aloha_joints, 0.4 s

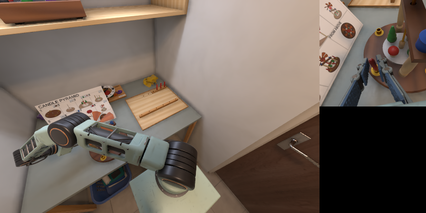R joints -40 78 27 54 112 -87 -40, 529 339 96, 36 -62 -70, -87 -49 0, 22. Torso joints 435. Base. Camera -13 93 789, 56 -35 -74, -53 -85 0
[-0.699, 1.364, 0.470, 0.943, 1.956, -1.511, -0.700, 0.16, 0.435, 0.000, 0.000, 0.000]

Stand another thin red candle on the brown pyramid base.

[-0.707, 1.365, 0.478, 0.934, 1.961, -1.512, -0.697, 0.17, 0.435, 0.000, 0.000, 0.000]
